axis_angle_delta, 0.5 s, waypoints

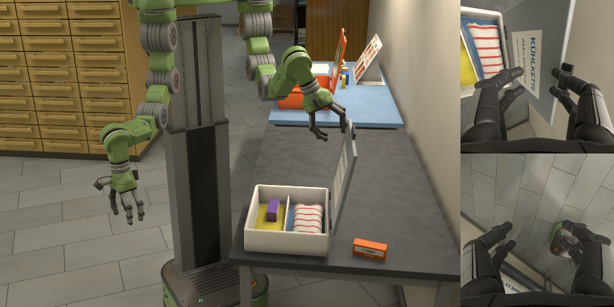R 453 -466 139, 9 2 -100, -97 -21 -9, 80, tips 18 -48 146, 18 48 146, -18 48 146, -18 -48 146. L 647 170 362, 27 39 -88, 51 72 48, 44, tips 18 30 146, 18 -30 146, -18 -30 147, -18 30 147. Base. Camera 1843 -751 939, -83 39 -40, 43 90 -3

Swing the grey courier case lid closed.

right position: 0.0 0.1 0.0; rotation: -0.11 -0.12 0.99 0.8; gripper: 8.0; thumb: 0.0 0.0 0.0; index: 0.0 0.0 0.0; middle: 0.0 0.0 0.0; ring: 0.0 0.0 0.1
left position: 3.3 2.6 5.0; rotation: 0.81 -0.59 0.01 6.6; gripper: 4.5; thumb: 0.0 -0.1 0.0; index: 0.0 0.0 0.0; middle: 0.0 0.0 0.0; ring: 0.0 0.1 0.0
base: 0.0 0.0 0.0
